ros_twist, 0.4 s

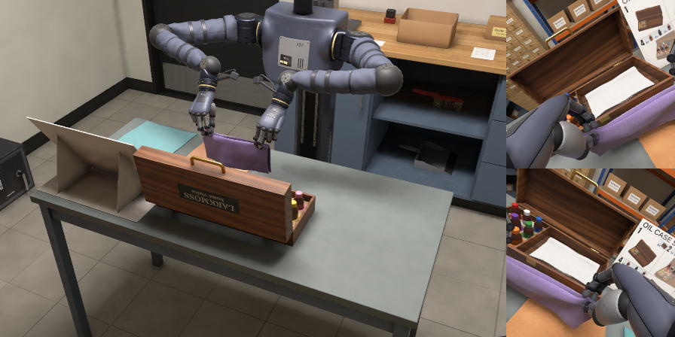R 512 -122 960, 1 18 -98, 100 7 3, 2, tips 16 42 123, 24 58 125, 6 59 125, -10 43 56, -22 41 51. L 499 72 960, 4 -17 -98, -100 -6 -3, 3, tips 16 -41 122, 23 -59 125, 6 -59 124, -10 -43 56, -22 -42 51. Base. Camera 1839 814 1885, -72 -42 -56, -49 87 -1

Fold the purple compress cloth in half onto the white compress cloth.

right_twist: {linear: {x: 0.007, y: -0.003, z: -0.001}, angular: {x: 0.00, y: 0.00, z: 0.00}}
right_gripper: {position: 0.000}
right_thumb: {thumb_x: 0.000, thumb_y: 0.000, thumb_z: 0.000}
right_index: {index_x: 0.000, index_y: 0.000, index_z: 0.000}
right_middle: {middle_x: 0.000, middle_y: 0.000, middle_z: 0.000}
right_ring: {ring_x: 0.000, ring_y: 0.000, ring_z: 0.000}
right_little: {little_x: 0.000, little_y: 0.000, little_z: 0.000}
left_twist: {linear: {x: 0.005, y: -0.003, z: -0.001}, angular: {x: 0.00, y: 0.00, z: 0.00}}
left_gripper: {position: 0.000}
left_thumb: {thumb_x: 0.000, thumb_y: 0.000, thumb_z: 0.000}
left_index: {index_x: 0.000, index_y: 0.000, index_z: 0.000}
left_middle: {middle_x: 0.000, middle_y: 0.000, middle_z: 0.000}
left_ring: {ring_x: 0.000, ring_y: 0.000, ring_z: 0.000}
left_little: {little_x: 0.000, little_y: 0.000, little_z: 0.000}
cmd_vel: {linear: {x: 0.000, y: 0.000}, angular: {z: 0.000}}
